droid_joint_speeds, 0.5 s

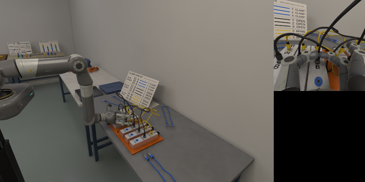R joints -19 82 0 98 34 -98 115, 725 208 952, 96 25 -15, 27 -96 8, 0, tips 0 -14 159, 30 95 176, 0 8 161, -30 94 176. Torso joints 989. Base. Camera 565 -812 1619, 21 89 -41, 98 -22 3

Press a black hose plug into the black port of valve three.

[0.01, -0.03, 0.01, 0.02, 0.01, -0.05, 0.01, 1.00, 0.000, -0.016, 0.010, 0.000, 0.020, -0.010, 0.000, 0.023, 0.017, 0.000, 0.022, -0.010, 0.000, 0.000, 0.000, 0.000]
